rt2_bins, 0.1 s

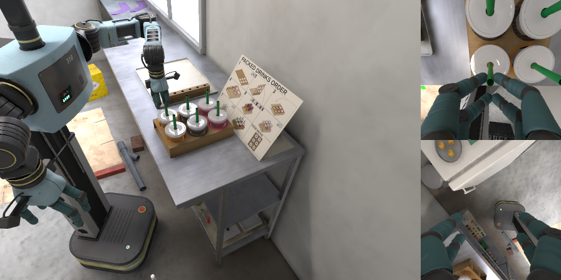R 308 -413 1188, 0 0 -100, -100 -9 0, 84, tips 18 -50 132, 19 50 131, -19 50 131, -19 -50 131. L 354 176 1062, 0 -1 -100, 58 -82 0, 6, tips 19 10 131, 19 -12 131, -19 -4 131, -19 8 131. Base. Camera 673 -648 1698, -9 71 -70, 99 14 1

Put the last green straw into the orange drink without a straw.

0 128 128 128 128 128 128 63 128 128 128 128 128 128 128 128 128 128 128 128 128 128 128 128 128 128 255 128 128 128 128 128 128 128 128 128 128 128 128 128 128 128
